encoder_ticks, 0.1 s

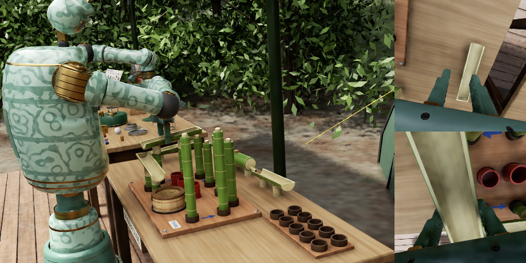R joints 73 -5 -82 82 106 -118 -64, 395 101 192, -1 1 -100, 14 -99 -1, 53. L joints 122 71 -121 110 125 -97 69, 420 382 285, 0 0 -100, -5 100 0, 32. Torso joints 374. Base. Camera -51 -1723 660, 30 93 -23, 94 -32 -8
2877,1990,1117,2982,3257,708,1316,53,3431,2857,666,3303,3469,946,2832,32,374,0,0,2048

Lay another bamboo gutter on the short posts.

2863,1990,1114,2975,3235,720,1303,43,3431,2857,666,3303,3469,946,2832,32,374,0,0,2048
